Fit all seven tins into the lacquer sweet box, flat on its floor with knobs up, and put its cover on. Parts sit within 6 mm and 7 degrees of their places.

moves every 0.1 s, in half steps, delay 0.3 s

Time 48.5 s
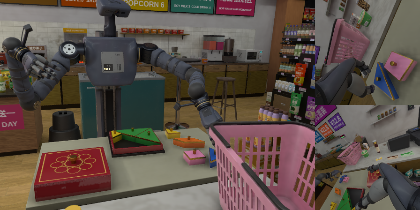C515 R401534506584550520518509402096t515488623i523606624m506606625r490540566l479539559e347579559 L562599490542591497500503600037t515479625i524428626m507427625r490460566l478461559e551549595

hold
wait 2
L500508500t500493500i500505500m500505500
L499518502
L499528502t500493500i500506500m500505500
L502532501t500494500i500506500m500505500
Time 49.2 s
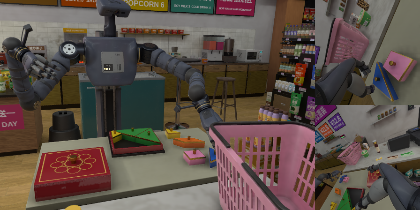C515 R401534506584550520518509402096t515488623i523606624m506606625r490540566l479539559e347579559 L562600490542591497500504600036t515479625i524428626m507428625r490460566l478461559e551550595

L500530500t500495500i500506500m500505500e496506499
L500520500t500494500i500506500m500505500
L500508500t500494500i500506500m500505500
Lt500494500i500506500m500505500
Lt500500499i500506500m500505500
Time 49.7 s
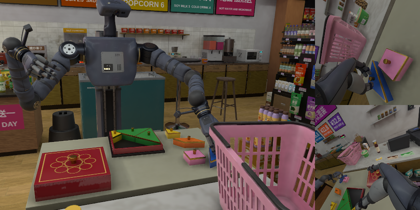C515 R401534506584550520518509402096t515488623i523606624m506606625r490540566l479539559e347579559 L561607490542591497500503600017t515469625i524438626m507436625r490460566l478461559e550552594

Li500507500m500506500
Li500501499m500506500
Lm500506500
Lt500493499i499504499m500501499
Lt501487496i499508498m499503497r500499498l501500498
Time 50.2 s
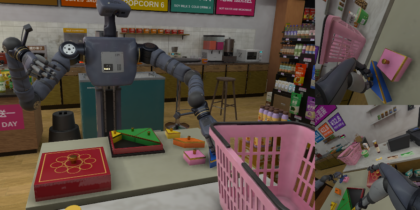C515 R401534506584550520518509402096t515488623i523606624m506606625r490540566l479539559e346579559 L561608490542591497500504600009t515468625i524446626m507444626r490460566l478461559e550552594

Lt502484495i498510497m499505496r500500497
Lt502483495m499506497r500500497l501500497
Lt502482494i498509497m500507497r500500497
Lt502481494r500500497l501500498
Lr500500497l500500498
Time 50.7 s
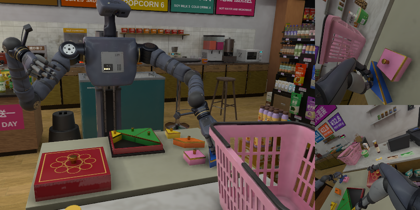C515 R401534506584550520518509402096t515488623i523606624m506606625r490540566l479539559e346579559 L561608490542591497500504600006t515467624i524447626m506446625r490460563l479461557e550552594

L500494500i497509496m499507496r500500497l500500498
L500480500500500500500
L500458500r500499497l500499498
L494438501500502500500
L481428505500510500500
